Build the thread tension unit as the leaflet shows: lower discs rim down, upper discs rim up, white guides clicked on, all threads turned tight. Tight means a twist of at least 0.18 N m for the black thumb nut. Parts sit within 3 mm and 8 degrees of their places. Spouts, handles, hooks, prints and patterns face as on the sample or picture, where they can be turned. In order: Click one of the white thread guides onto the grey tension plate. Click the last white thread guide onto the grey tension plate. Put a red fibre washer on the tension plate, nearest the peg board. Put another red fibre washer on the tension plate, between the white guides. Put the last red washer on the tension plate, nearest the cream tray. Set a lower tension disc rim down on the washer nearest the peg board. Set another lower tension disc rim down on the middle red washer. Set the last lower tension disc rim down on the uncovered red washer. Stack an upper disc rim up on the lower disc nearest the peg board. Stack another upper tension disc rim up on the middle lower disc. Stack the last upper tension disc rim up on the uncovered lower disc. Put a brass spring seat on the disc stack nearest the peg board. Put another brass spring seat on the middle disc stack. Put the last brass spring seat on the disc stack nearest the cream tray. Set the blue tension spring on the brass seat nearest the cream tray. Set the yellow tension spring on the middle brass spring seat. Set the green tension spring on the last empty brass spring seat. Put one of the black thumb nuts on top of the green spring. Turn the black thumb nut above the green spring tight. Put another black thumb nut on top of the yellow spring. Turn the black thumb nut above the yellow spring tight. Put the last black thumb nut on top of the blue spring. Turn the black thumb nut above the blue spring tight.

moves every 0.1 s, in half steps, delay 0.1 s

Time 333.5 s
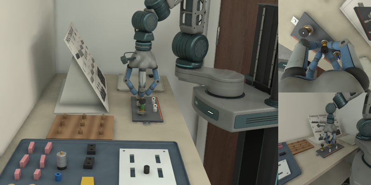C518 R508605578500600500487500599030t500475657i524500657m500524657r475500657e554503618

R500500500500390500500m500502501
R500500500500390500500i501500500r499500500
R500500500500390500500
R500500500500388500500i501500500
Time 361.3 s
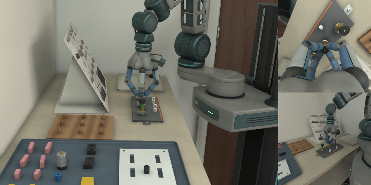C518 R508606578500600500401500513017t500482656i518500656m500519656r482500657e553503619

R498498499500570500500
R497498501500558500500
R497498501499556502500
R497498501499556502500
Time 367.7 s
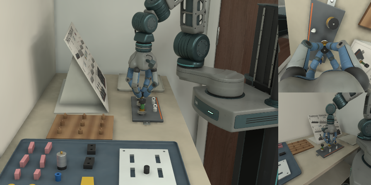C518 R508607578500600500409500542018t500482656i519500657m500519657r482500657e553503618

R500500500500502500500
hold
Rt500514493i477500487m500478487r521500488
R500498500t500502499i496500498m500496498r504500498
R500496500t500498500i502500500m500502500r498500500
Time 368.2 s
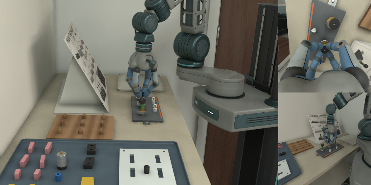C518 R508607578499600500409499542018t500481656i519500657m500519657r481500657e554503619

Rt500496500i504500500m500504500r496500500
R500496500
R500496500t500498500
R500492500i503500500m500502500r498500500
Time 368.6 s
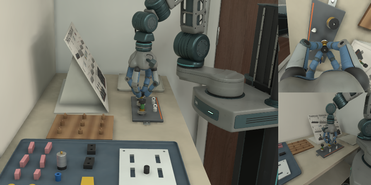C518 R508606578500600500410500543026t500477657i523500658m500523657r478500657e554503619

R500482500t500498500m500502500r498500500
R502474507t500498501m500502500
R504470518r498500501
R504474531500498500500
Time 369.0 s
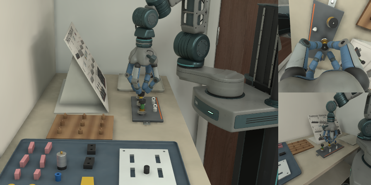C518 R508602579499600500410499543030t500475657i525500658m500525657r476500657e556503620

R505480544500494500500
R507488558501488498500
R509496571501480498500
R511502582503474499500
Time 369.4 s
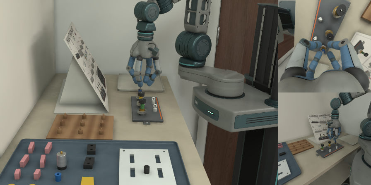C518 R509598589500600500407500537031t500475658i525500658m500525657r474500658e562503627

R511506593503466499500
R513508600503460497500
R514508605501458496500
R512508604503458499500
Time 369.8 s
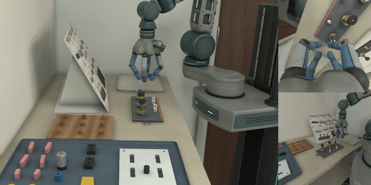C518 R512599610501600501401501511031t500475658i525500658m500525657r474500658e571503632

R512510604503458499500
R514510603503458499500
R514508603503458499500
R514508603504458499500
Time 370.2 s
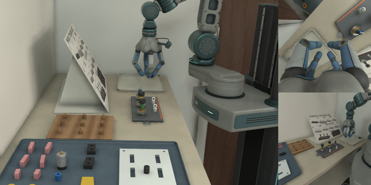C518 R515601632502600502402502481031t500475658i525500658m500525657r474500658e577503635

R512508604504458499500
R512508604504458499500
R512508604504460499500
R512508602504460499500
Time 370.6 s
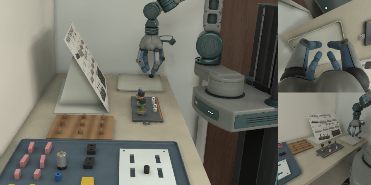C518 R517603651501600504411503455031t500475658i525500658m500525657r474500658e578503637

R512508602504460499500
R512508598504466499500
R510508584504476501500
R506506566502486501500
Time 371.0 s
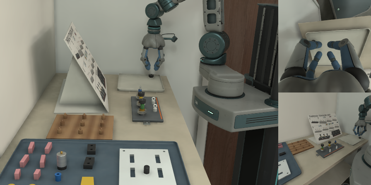C518 R521605676500600506428504431031t500475658i525500658m500525657r474500658e576503642

R505504546502494501500e496506522
R501502526
R502500511
hold
